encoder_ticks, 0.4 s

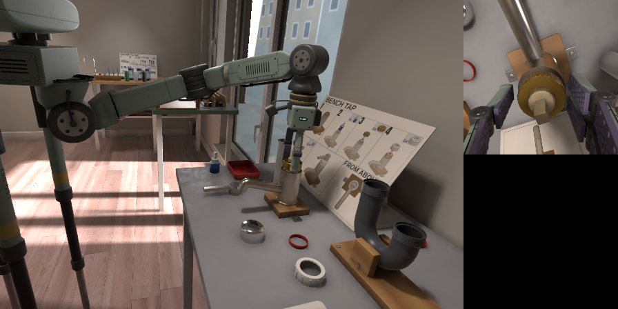R joints -25 105 80 73 78 103 141, 802 -130 140, 0 0 -100, 20 98 0, 58. Torso joints 601. Base. Camera 546 -754 402, 14 92 -37, 99 -13 7
1759,3238,2960,2882,2940,3224,3652,58,601,0,0,2048

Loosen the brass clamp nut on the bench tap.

1759,3238,2960,2882,2940,3224,3653,18,601,0,0,2048
